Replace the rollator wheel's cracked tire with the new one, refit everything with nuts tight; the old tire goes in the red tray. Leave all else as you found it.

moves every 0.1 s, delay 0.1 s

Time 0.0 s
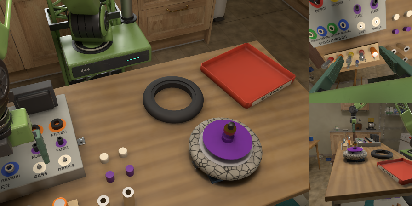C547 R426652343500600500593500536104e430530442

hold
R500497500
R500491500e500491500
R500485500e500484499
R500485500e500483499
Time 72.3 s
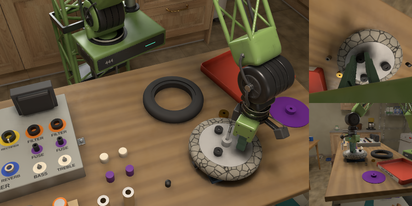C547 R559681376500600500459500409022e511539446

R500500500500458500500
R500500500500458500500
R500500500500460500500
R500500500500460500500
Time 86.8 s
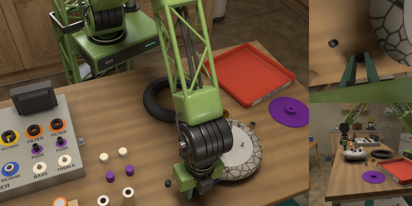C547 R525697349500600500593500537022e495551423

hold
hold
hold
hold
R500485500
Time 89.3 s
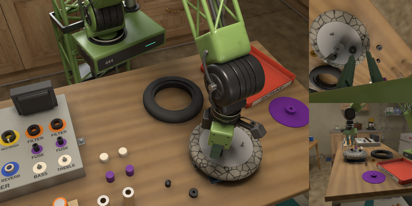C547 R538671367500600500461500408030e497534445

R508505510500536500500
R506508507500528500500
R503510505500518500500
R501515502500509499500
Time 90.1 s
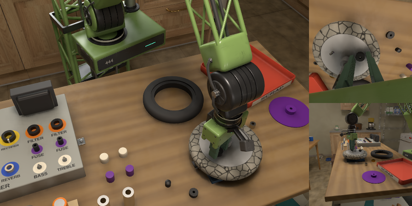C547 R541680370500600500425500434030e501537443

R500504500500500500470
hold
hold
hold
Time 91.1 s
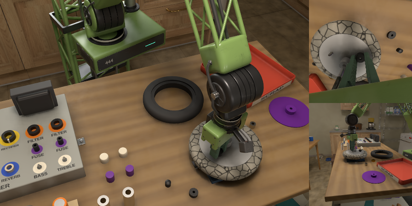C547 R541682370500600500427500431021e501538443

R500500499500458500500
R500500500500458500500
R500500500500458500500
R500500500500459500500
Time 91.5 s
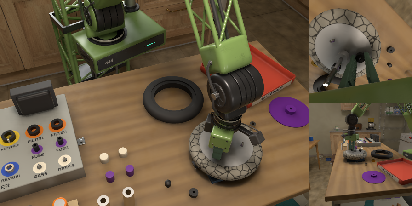C547 R541682370500600500480500402021e501538442

R500500500500460500500
R500500500500460500500
R501500501500460500500
R501500501500460500500
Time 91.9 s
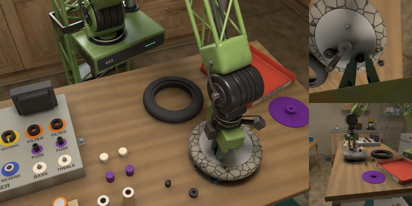C547 R541681370500600500540500408021e501538442

R500500501500460500500
R500500500500460500500
R500500501500460500500
R500500501500460500500
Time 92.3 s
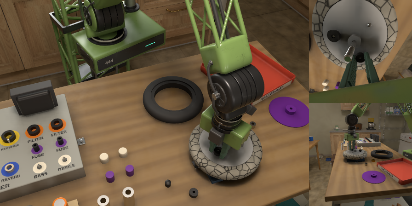C547 R541681370500600500585500447021e501538443

R500500501500460500500
R500500501500460500500
R500500501500460500500
R500500501500460500500
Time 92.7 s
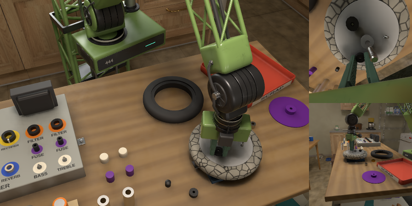C547 R541681370500600500600500504021e501538443

R500500501500460500500
R500500501500460500500
R499500501500460500500
R499500501500460500500
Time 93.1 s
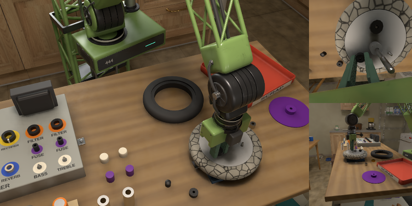C547 R541681370500600500580500560021e501537443

R499500501500460500500
R499500500500460500500
R499500500500460500500
R499500500500460500500
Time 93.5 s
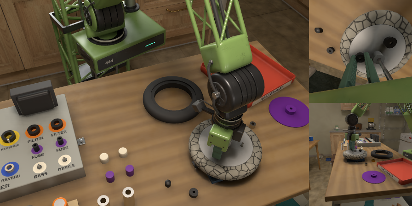C547 R541681370500600500531500595021e501537443

R499500500500460500500
R499500500500460500500
R499500499500460500500
R499500499500460500500
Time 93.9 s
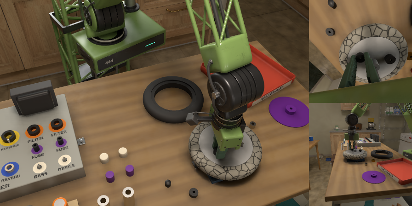C547 R541681370500600500472500596021e501537443

R499500499500460500500
R499500499500466500510
R499500499500482500509
R499500499500495500500
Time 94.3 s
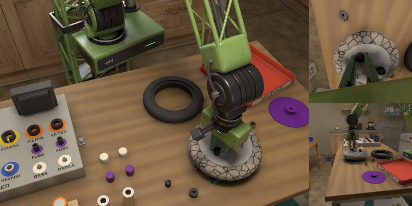C547 R541681370500600500427500569029e501537443

hold
R500500500500506500500
R501500500500522500500
R500500500500535500500
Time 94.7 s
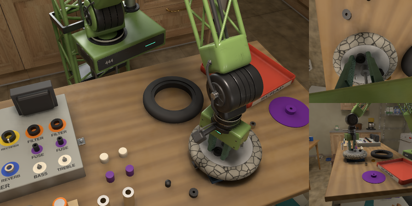C547 R541681370500600500432500573030e501537443

R500500500500539500500
R500499500500540500500
R500500500500540500500
R500500500500540500500
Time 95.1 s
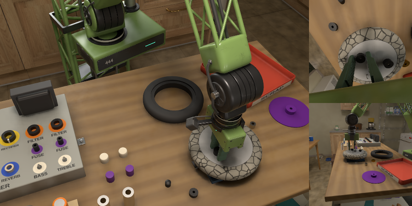C547 R541681370500600500484500599030e501537443

R500500500501540500500
R500500500501540500500
R500500500500540500500
R500500500500540500500
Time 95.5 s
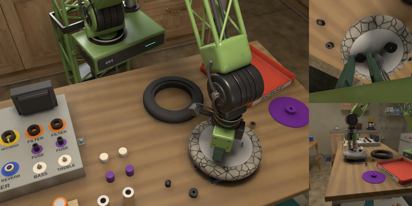C547 R541681370500600500543500590030e501537443

R500500500500540500500
R500500500500540500500
R500500500500540500500
R500500500500540500500
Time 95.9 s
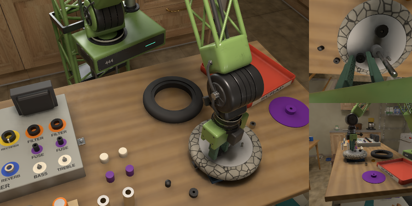C547 R541681370500600500587500550030e501537443

R500500500500540500500
R500500500500540500500
R500500500500540500500
R500500500500540500500
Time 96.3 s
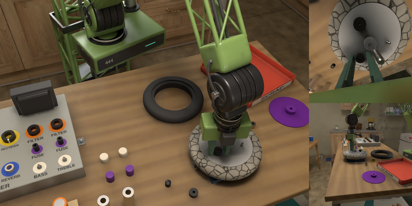C547 R541681370500600500600500492030e501537443

R500500500500539500500
R500500500500539500500
R500500500500540500500
R500500500500540500500
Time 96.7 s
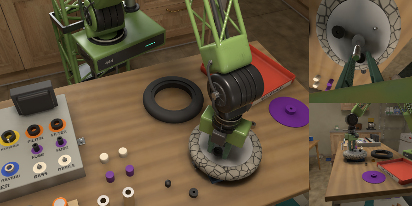C547 R541681370500600500578500437030e501537443

R500500500500540500500
R500500500500540500500
R500500500500540500500
R500500500500540500500
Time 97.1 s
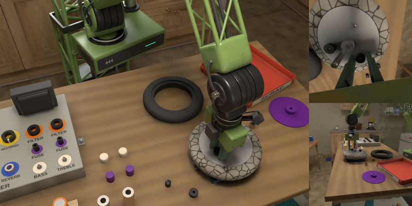C547 R541681370500600500528500404030e501537443

R500500500500541500500
R500500500500541500500
R500501500500541500500
R500500500500541500500
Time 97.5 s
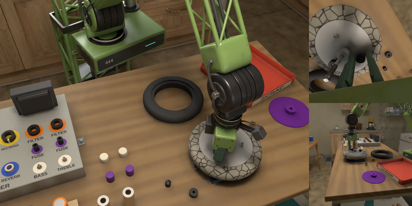C547 R541681370500600500467500405030e501537443

R500499500500541500470
R500500500500531500500
R500500500500514500500
hold
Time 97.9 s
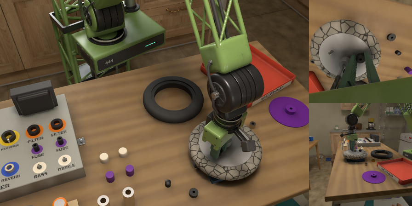C547 R541681370500600500426500433022e501537443

hold
hold
R500500500500483500500
R500500500500465500500
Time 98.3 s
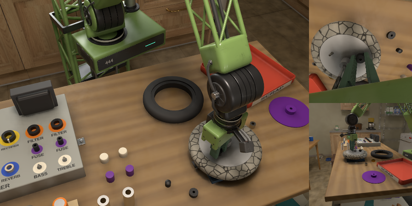C547 R541681370500600500427500431021e501537443

R500500500500459500500
R500500500500459500500
R500500500500459500500
R500500500500459500500
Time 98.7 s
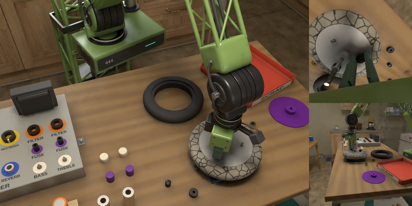C547 R541681370500600500480500402021e501537443

R500500500500459500500
R500500500500459500500
R500500500500460500500
R500500500500460500500
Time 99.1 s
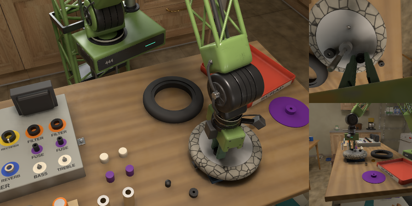C547 R541681370500600500540500408021e501537443

R500500499500460500500
R500500499500460500500
R500500500500460500500
R500500500500460500500
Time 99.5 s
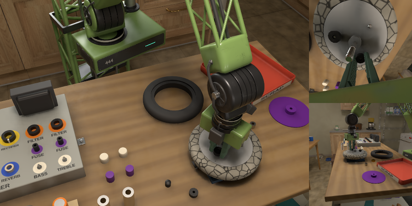C547 R541681370500600500585500447021e501537443

R500500500500460500500
R500500500500460500500
R500500500500460500500
R500500500500460500500
